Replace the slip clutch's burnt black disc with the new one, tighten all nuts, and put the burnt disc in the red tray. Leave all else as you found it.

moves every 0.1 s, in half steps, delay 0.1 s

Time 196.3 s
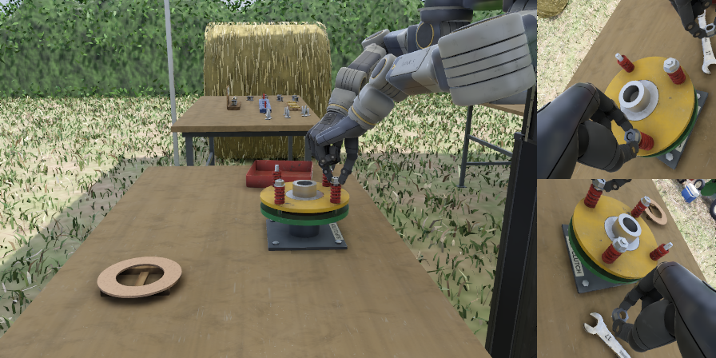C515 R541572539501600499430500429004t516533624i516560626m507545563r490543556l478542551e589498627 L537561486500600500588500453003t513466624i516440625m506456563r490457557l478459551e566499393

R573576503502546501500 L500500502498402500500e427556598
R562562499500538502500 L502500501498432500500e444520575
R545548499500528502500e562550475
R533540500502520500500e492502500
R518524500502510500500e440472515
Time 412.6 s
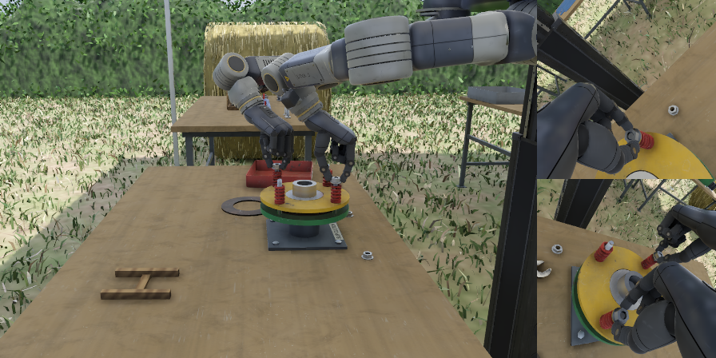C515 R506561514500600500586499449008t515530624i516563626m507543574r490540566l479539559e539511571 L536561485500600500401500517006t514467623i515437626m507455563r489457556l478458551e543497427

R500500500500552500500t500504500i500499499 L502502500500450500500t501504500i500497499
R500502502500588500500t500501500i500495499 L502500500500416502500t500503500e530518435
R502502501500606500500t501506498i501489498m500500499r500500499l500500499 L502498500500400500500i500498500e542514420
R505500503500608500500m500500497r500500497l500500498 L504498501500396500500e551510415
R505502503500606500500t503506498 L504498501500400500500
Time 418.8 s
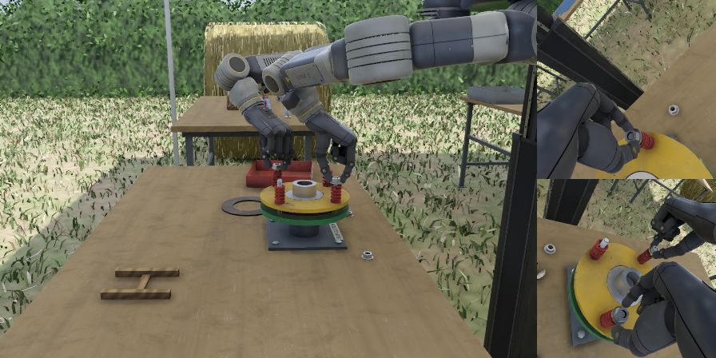C515 R506562514501600500582499443014t514527624i515567625m506544574r490541566l479539559e539507574 L537561486501600501402500518004t515467624i516440625m506455563r489457556l478458551e543497427

R503496497500490500500 L501502496498492500500t499500500i500499500
R501498498500512500500i500496500 L501502496498480500500t499502500i499498500e505498486
R502500500500548500500t500503500i500496500e516508550 L501502496498446500500t500503500i500497500
R502500501500582500500i500496500 L501502498498412500500t501504500i500497500
R503500503500596500500t500499500i500499500 L502500500500396500500i500497500e544516417
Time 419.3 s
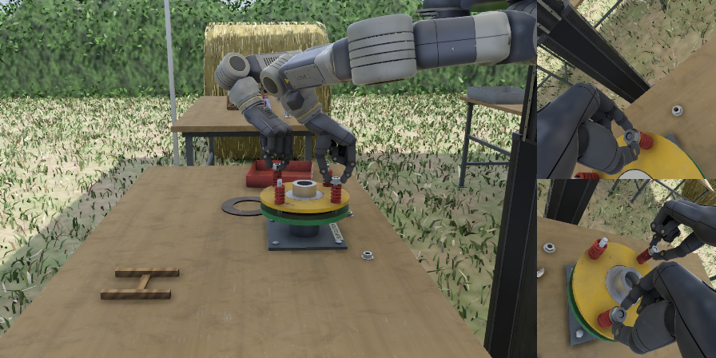C515 R505561514500600500578500437008t515530624i515563625m506544574r490541566l479539559e540507577 L536561485500600500400500498008t514469624i515437625m506455563r489457556l478458551e544497423

R504500501500598500500t501505499i501493498m500500499r500500499l500500499e546520586 L502500501500394502500t500502500i500498500
R502500500500598500500m500500497r500500498l500500498 L502500500500394500500
R502500500498598500500t502507498i501493498r500500497l500500497e545502567 L502498500500396500500e565506420
R504500501498590500500m500500497r500500497 L502498500500404500500e559490436
R504500501500582500500t503508498m500500497l500500498 L502498500500412500500i500501500
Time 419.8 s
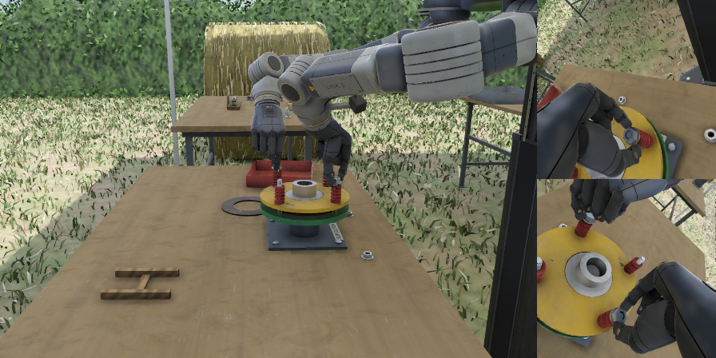C515 R505561514500600501497501400006t514531624i516560625m507544572r490540564l479540557e552510599 L536562485500600499448500414013t514472624i515433625m506455563r489457556l478458551e559500400

R504500499500574500500t503509498i501494498r500501498l500501498e513490521 L502498500502420501500e542468463
R505500497499564502500t504510498i501492498m500500497r500501498 L502500500500430502500e521444478
R505500497499558502500 L502500500500436500500e507430496
R503502497500556500500t505513497i502490497m500500498r500501498l500500498 L502498500500440500500
R503502497500554500500t505514496i502488496m500500498r500501498 L502498500502444500500e499464506
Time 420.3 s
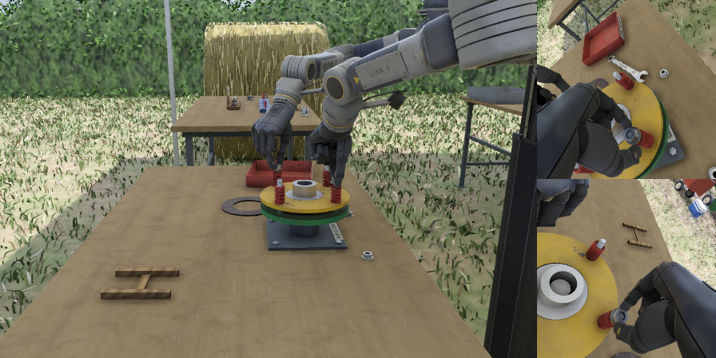C515 R505561514500600500436500424005t513532624i516560625m507544567r490541560l478540555e556507605 L536562485500600499519499402013t514472624i515434626m506455563r489457556l478458551e568487391

R503500495500550500500t505515496i502487496m500500498r500501498l500501498 L504500501502446500500e506524492
R503500495500548500500t505516495i502486495m500500498r499501498e488506486 L504502501500446500500m500500501r500500501e513576485
R505500495500552500500t506518495i502485495m500500498l500501499e484526467 L500500500500444500500i500500499m500500502r500501501l500501501e514602490
R505502495502564500500 L500498498500432500500r500501501
R503502495502574500500 L500498498499418502500r500501501l500500501
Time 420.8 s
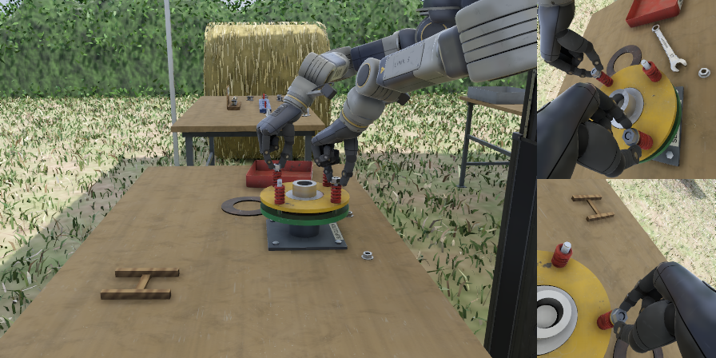C515 R505561515500600499407500463005t513532624i516559625m507544564r490543557l478542552e553510600 L537562485501600500565499424013t514472624i515434625m506455564r489457557l478459551e570495390

R502502493500584500500m500501499r500500498l501500499e460518421 L498498499499406502500m500500502r500500502l501500502
R502502493500594500500 L498498500500400500500t500501500r500500502l501501502
R501502494502598501500 L500500500498424500500i499499501m500501506l501502503
R501502494502598501500t508517494e473518399 L501500498498464500500r501503504l500501502
R502500493500572500500 Lm500499504l501500502
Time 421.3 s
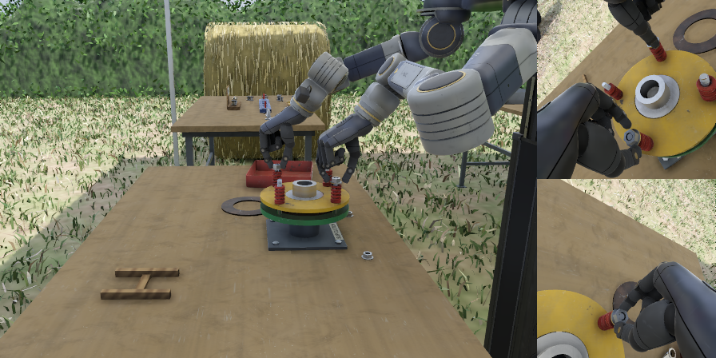C515 R506561515500600500410500543005t512532624i516559625m507545563r490543556l478542551e544517580 L537561486500600501600500494014t514473624i515433625m506456567r490458559l478460554e561517405

R502502493500532500500 L501502498498500500500i500501500m500500502r500502504l501500502
Lm500500502
Lm500500502r500500502l500500502
Lt501501501m500500502
Lr500499501l500500502
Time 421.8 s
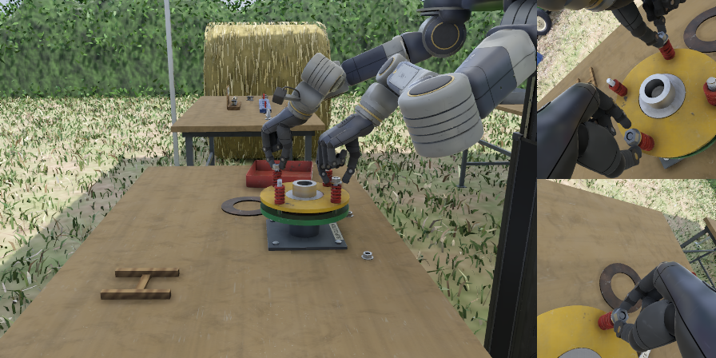C515 R506561515500600500428500570004t514533624i516560626m507545563r490543556l478542551e542519571 L537562485500600500600500499014t514473624i515432626m506456572r490461564l479461557e560517407

Lm500500501r500499501
L501500496
hold
hold
Rt508515495i503485495 L500500498500502500500t500498500i500502500
